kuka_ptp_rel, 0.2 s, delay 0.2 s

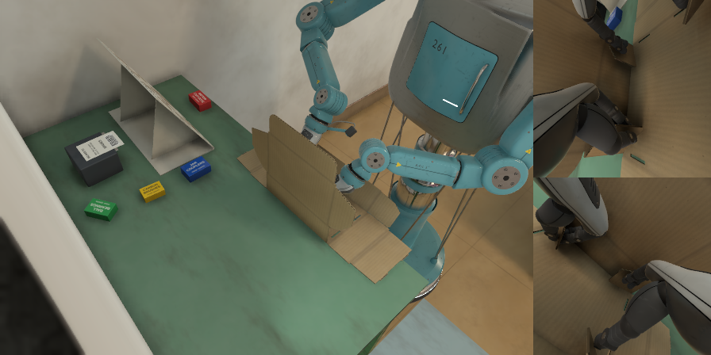R joints 55 32 -87 97 18 -63 73, 475 -105 49, 0 0 -100, 99 14 0, 96, tips 16 -6 124, 22 106 124, 4 106 126. L joints 28 5 -45 81 -3 -63 6, 505 49 28, 16 29 -94, -82 57 3, 0, tips 16 -29 124, 20 -41 122, 4 -42 123. Torso joints 409. Base. Camera 961 472 849, -37 -56 -74, -85 53 2

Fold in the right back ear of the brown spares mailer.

; hold
